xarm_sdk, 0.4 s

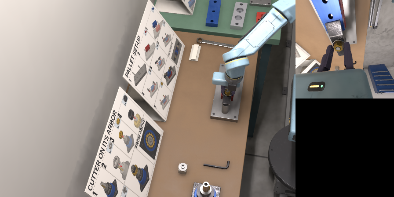R 446 216 111, 0 -1 -100, -100 0 0, 29. Base. Camera 419 1350 1617, 19 -56 -81, -97 -22 -7
arm.set_servo_cartesian([445.7, 216.4, 110.7, -179.7, -0.8, -90.0])
arm.set_gripper_position(345)
base.move(0.0, 0.0, 0.0)

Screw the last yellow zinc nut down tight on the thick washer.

arm.set_servo_cartesian([450.4, 207.8, 109.8, -180.0, -0.5, -44.8])
base.move(0.0, 0.2, 0.0)
